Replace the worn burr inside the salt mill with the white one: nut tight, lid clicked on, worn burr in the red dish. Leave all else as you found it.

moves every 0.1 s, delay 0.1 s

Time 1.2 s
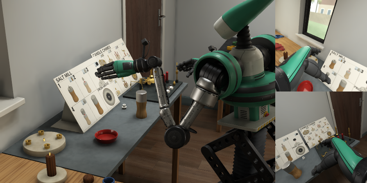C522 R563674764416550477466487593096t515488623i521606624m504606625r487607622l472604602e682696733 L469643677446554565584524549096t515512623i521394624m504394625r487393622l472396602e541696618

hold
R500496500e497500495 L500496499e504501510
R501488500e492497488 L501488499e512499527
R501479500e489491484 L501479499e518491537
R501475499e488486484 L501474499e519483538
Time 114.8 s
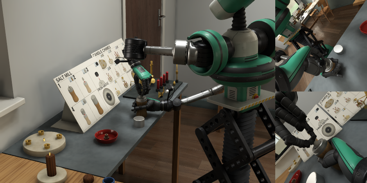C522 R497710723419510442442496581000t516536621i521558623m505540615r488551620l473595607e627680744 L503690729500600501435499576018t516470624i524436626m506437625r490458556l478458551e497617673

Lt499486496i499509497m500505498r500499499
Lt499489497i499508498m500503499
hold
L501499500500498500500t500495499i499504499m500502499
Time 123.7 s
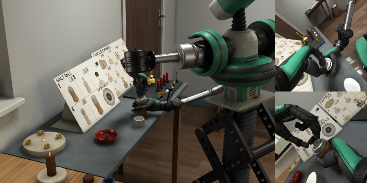C522 R497710723419510442442495581000t515536621i520557623m505540614r488550619l473592608e628680744 L503691729500600499461499408033t515477625i524429626m506430625r490460564l478460558e499618630

L501499500501462501500
L501499500501463500500
L501499500500463500500
L501499500500460501500
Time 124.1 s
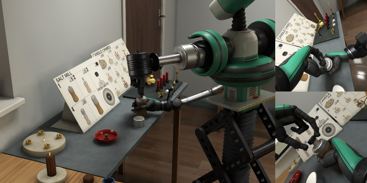C522 R497710723419510442442495581000t515536621i521558623m505539615r488550620l473593608e628680744 L503691728501600499510499400033t515477625i524429626m506430625r490460566l478461559e501619624

Rm500498498l500503499 L501499501501456501500
L501499501501452501500
L500499501500450501500
Rt501528488i500486495m500498499r500499500l501503498 L500499501499448501500
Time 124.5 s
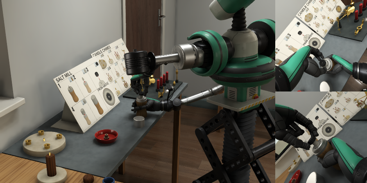C522 R497710723419510442442495581000t515536621i521558623m505540615r488551620l473595607e628681744 L503690728501600501574500432033t515477625i524429626m506430625r490460566l478461559e499619630

Rt501529488i500484495m500497498r500498499l499498501 L501500500499448500500e490500556
L501500500499448500500e494497557
Ri498487496 L500499500498449501500
L501499500498456501500e501503544
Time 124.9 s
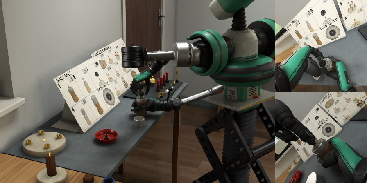C522 R497710723419510442442495581000t515536621i522558624m505540615r488551619l473594607e627680744 L503690729501600502600499502033t515477625i524429626m506430625r490460566l478460559e495619651

Ri498484494 L502500500498466500500
L501499499498480500500
L501500499499492500500
Ri501486496l501500500
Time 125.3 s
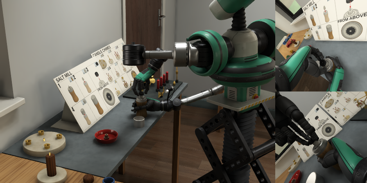C522 R497710723419510442442495581000t515536621i520557623m505540615r488550619l472594607e628680744 L503690729500600500590500543033t515477625i524429626m506430625r490460566l478460559e495621664

hold
hold
Ri499486496r500499500l501501500 L500499500500501500500t500495500i500505500m500504500
L500499500500502500500t500494500i500506500m500505500
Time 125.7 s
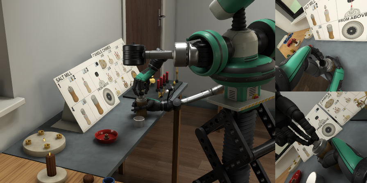C522 R497710723419510442442495581000t515536621i522558624m505540615r488550619l473595607e628680744 L503690729500600500590500544032t515477625i524430626m506430625r490460566l478461559e496621665

L500500500500503500500t500495500i500506500m500505500
L500500500500504500500t500495500i500506500m500505500
L500499500500505500500t499500500i500506500m500505500
Rt501528488i498485495m500498499l500501500 L500499500500506500500t500497499i500502499m500501499
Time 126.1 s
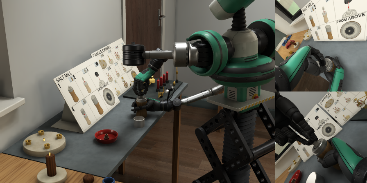C522 R497710723419510442442495581000t515536621i522559624m505540615r488551620l474595607e628680744 L503690729500600500592500539021t515472625i524436626m506436626r490460566l478460559e495621664

L501500500500509500500t500489497i499504498m500503498r500500499l501500499
Ri499483494l500502499 L501500500500515500500t501482494i499506497m500505497r500500497l501500497
Rt501529488i499483493m500497498r500497499l499499500 L500499499500531500500t501482494i499509497m500507497
Ri499485495l499500500 L500499499500546500500t501483495r500500497l501500497e499492458
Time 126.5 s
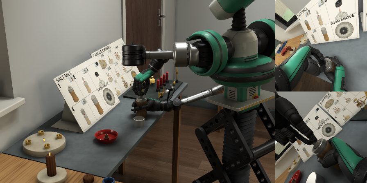C522 R497710723419510442442495581000t515536621i521558624m505540615r488551620l473596607e628680744 L503691729500600500597500526019t516471624i524436625m506436625r490460565l479460558e495620661

Ri499485495l499490503 L500499499500553500500i498510497r500500497
L501499499500555500500r500500497l500500498
Ri499487496 L501499500501556500500r500500497l500500498
L501499500501555499500
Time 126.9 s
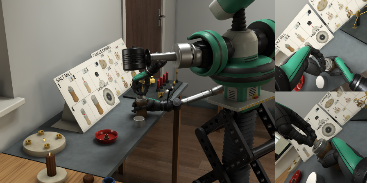C522 R497710723419510442442496581000t515536621i521558623m505540615r488550620l472587609e628681744 L503691729500600499584499446019t516470624i524437625m506437625r490460560l479460555e496619641

L500499499500550499500r500499497l500499498
Ri500484495 L500499500500544499500
L500499500501541499500
Ri500486495r500498499l500501500 L500500500501539499500r499499499l500499499
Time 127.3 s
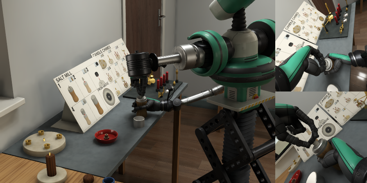C522 R497710723419510442442495581000t515535621i520558623m505539615r488550620l472586609e628681744 L503691728500600498528498404019t516471624i524437625m506437624r490459557l479459552e501619625

L500500500501537499500e498496503
L500499500500537499500
L499499500500539499500r500499499
L500500500500541499500
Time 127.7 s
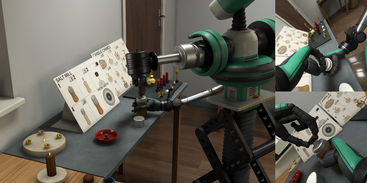C522 R497709723419510442442495581000t515535621i521557623m505539615r487550619l472587609e628680744 L503691728500600499473499404019t516471624i524437625m506437624r490458557l478459552e500618626

L500500501500545499500
L500499501500551500500e489498539
L501499501500555500500
L500499501500556500500
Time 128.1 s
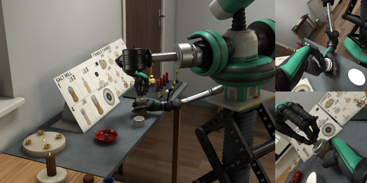C522 R497709723419510442442496581000t515536621i521557623m505539615r487550619l472587609e628680744 L503691729499600500418500443019t516471624i524437625m506437624r490458556l478458551e497618638

L501500501499556500500e496501554
Rt501529488m500498499r500499500l501501500 L501500500499555500500
L500499500499555500500e503499549
L500499500499556500500
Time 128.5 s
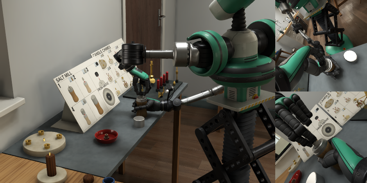C522 R497710724419510442442496581000t515535621i521557623m505540615r487551620l472589609e628681744 L503691729500600501402500521019t516471624i524437625m506438624r490458556l478458551e495618659

L500499500499549501500e506497535
Rr500499500l501500500 L501500500499538501500
L500499500499524501500
hold
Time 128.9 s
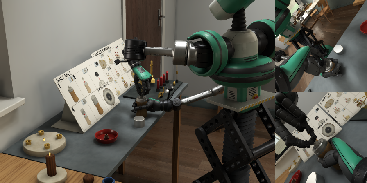C522 R497710724419510442442496581000t515536621i521557623m505540615r487551620l472590609e628681744 L503691729501600501431500573019t516471624i524437625m506437624r490458556l478459551e497618673

hold
Lt499486496i499509498m500504499r500499500l500500499
Ri500487497m500499500r500499500l501500500 Lt498489497i499507498m500503500
L501500500500498500500t499495499i499504499m500501500
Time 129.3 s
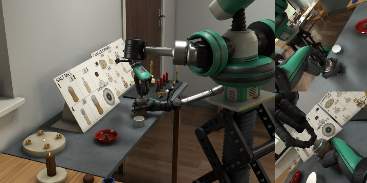C522 R497710723419510442442496581000t515536621i521557623m505540615r487551620l472590609e628681744 L503691729500600500438500578019t516471624i524436626m506437625r490457556l478458551e497618674

L501500500500494500500t501500500i499500500m500501499r500501500l500500501
Ri499486495r500500499l501500500 L500500500500481501500t501501500i500499500m500500499e498500491
L500500500500463501500t501501500i500499500m500499500
Rt501528488i498485495r501498499l501500500 L500499499500452500500t500502500i500498500m500498500e494501470
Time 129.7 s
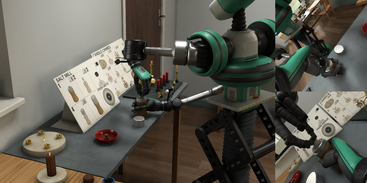C522 R497710724419510442442496581000t515536621i522559624m505540615r487552621l472592608e628681744 L503691729500600500428500570022t516472625i524435626m506436625r490458556l478459551e497618672

Rr501497499l501502499 L500499499500449500500t500503500i500497500m500497500
L500499499501448500500t499504500i500495499m500495500r500502502l500500501e496499458
L500499499501448500500r500501506l501503503
L501499499501448500500i500498500r500501506l501501503
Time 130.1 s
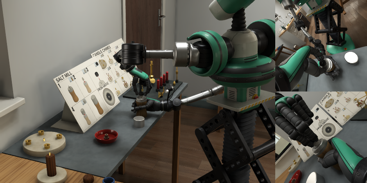C522 R497710723419510442442496581000t515536621i520559623m505540615r488551620l473594607e628681744 L503691729499600500400499494030t516476625i524431625m506431625r490459558l478459552e495618658

L501500499500448500500l501502504
L500499499500448500500r500500502l501500505e508496455
L500499499501448501500r500500502
L501499500501452501500r500500502l500500502
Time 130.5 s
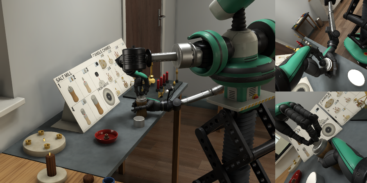C522 R497710723419510442442495581000t515536621i520559623m505540615r488551620l473594607e628681744 L503691729500600498426499433032t516477624i524429626m506430625r490460563l479461557e496618638

L502500499501457501500r500500502l500500501
L501499500501461501500r500500502
Ri500484495 L501499500501462500500
L501499500501463500500
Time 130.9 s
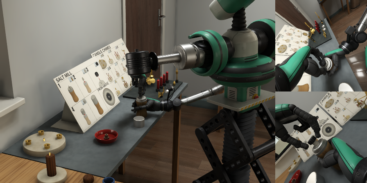C522 R497710723419510442442495581000t515536621i520559623m505540615r488551620l473594607e628680744 L503691729500600499489499401032t516477624i524429626m506430625r490460566l479461559e500618626

L501499500500462501500
L501499500500459501500
L501498501501456501500
L501499501500453500500
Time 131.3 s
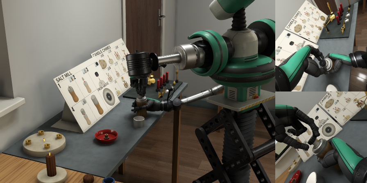C522 R497710723419510442442495581000t515536621i521559624m505540615r488551620l473594607e628680744 L503691728500600499538499407032t516477624i524429626m506430625r490460566l479461559e501619625

L500499501500450500500
Ri499485495l499502499 L500500500499448501500
L500500500499448501500e490501556
L501500500499448500500e494498557
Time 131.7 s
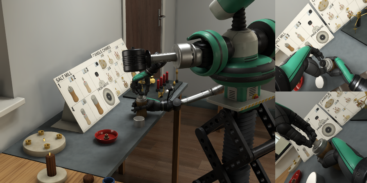C522 R497710723419510442442495581000t515536621i520558623m505540615r488551620l472594607e628680744 L503691729501600501594499465032t516477624i524429626m506430625r490460566l479461559e496620640

L501500500499448500500
L501500500498456500500
L501500500498466500500e502504530
L501499499498480500500
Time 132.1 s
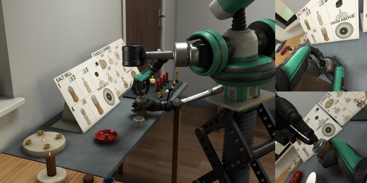C522 R497710723419510442442495581000t515536621i520558623m505540615r488551620l472594607e628680744 L503691729500600501595499532032t516477624i524429626m506430625r490460566l479461559e495621660

L501499499498492500500
hold
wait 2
L500500500500501500500t499495500i500505500m500504500
L500500500500502500500i500506500
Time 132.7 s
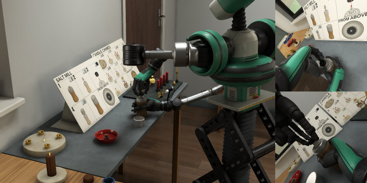C522 R497710723419510442442495581000t515536621i520558623m505540615r488551620l472594607e628680744 L503690729500600500590500544032t516477624i524429626m506430625r490460566l479461559e496621665

L501500500500503500500t500495500i500506500m500504500
L501499500500504500500t500495500i500506500m500504500
L500499500500505500500t500495500i500501500m500504501
L500500500500506500500t500499499i499503499m501500500
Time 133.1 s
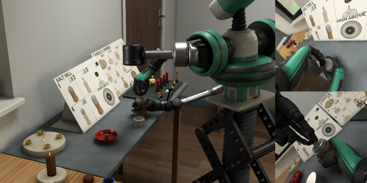C522 R497710723419510442442495581000t515536621i520558623m505540615r488551620l472594607e628680744 L503691729500600500592500540022t515471625i524435626m506434625r490460566l479461559e495621664

L500500499500509500500t501493497i499505498m500502498r500500499l500500499
L500499499501515500500t501488496i499508498m500505497r500500497l500500497
L501499500501530500500t500487497i499507498l501500497
L501499500500546500500r500500497e499492459
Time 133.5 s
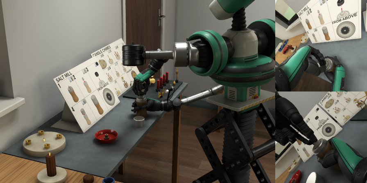C522 R497709723419510442442495581000t515536621i520558623m505540615r488551620l472594607e628680744 L503691729500600500597500526019t516470624i524437625m506435625r490460565l479461558e495620661

L500499499500554500500t500487496i499507498m500506498r500500497l501499498
L500499499501555500500t500485496i499508498r500500497l500500498
L501499499501555500500t500484495m500507498r500500497l500500498
L501499500500555500500r500500497l500500498
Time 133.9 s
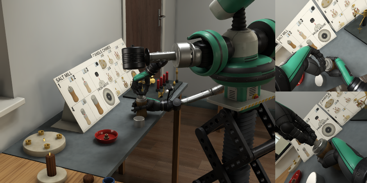C522 R497710723419510442442495581000t515536621i520558623m505540615r488550620l472594607e628680744 L503691729501600499589499455018t516470624i524437625m506436625r490460561l479460555e496619641

L500499500500550500500i498508497m500507497l500499498
L500500500501545499500r500499498l500499498
L500500500501541499500
L500499500501539499500
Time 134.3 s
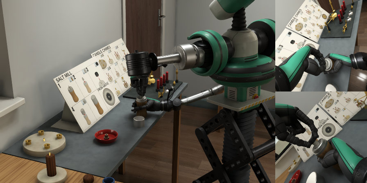C522 R497710723419510442442495581000t515536621i520558623m505540615r488550620l472594607e628680744 L503691729500600498535498406018t515470624i524438625m506436624r490460558l479460552e501619625

L500499500500538499500i499508498r499499499l500499499
Ri500484495m500498499r500498499 L499499500500537499500e495495510
L500500500500539499500
L500499500500541499500r500499499
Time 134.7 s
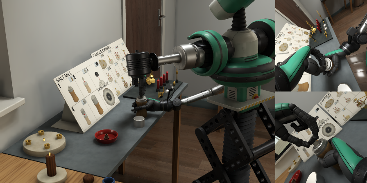C522 R497710723419510442442495581000t515536621i520558623m505540615r488550620l472595607e628680744 L503691728500600499480499402018t515470624i524438625m506436624r490459557l478458551e500618626

Ri500485495 L500500500500545499500
L500500501500551499500
L500500501500554499500e490499547
L501500501500555499500
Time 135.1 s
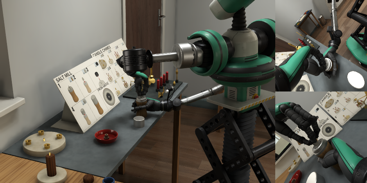C522 R497710723419510442442496581000t515536621i520558623m505540615r488550619l472595607e627680744 L503691729499600500424499436018t515470624i524438625m506436624r490458556l478458551e497618638

L500499501500556500500
L501500500500556500500e500500551
L501500500499556500500
L500500500499555501500e506496544
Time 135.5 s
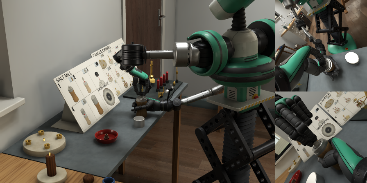C522 R497709724419510442442496581000t515536621i520558623m505540615r488550619l472595607e628680744 L503691729500600501400500501018t516470624i524438625m506436624r490458556l478458551e495618659

L500500500499548501500
L501499500499538501500
L501500500499524501500
L500500500499511501500
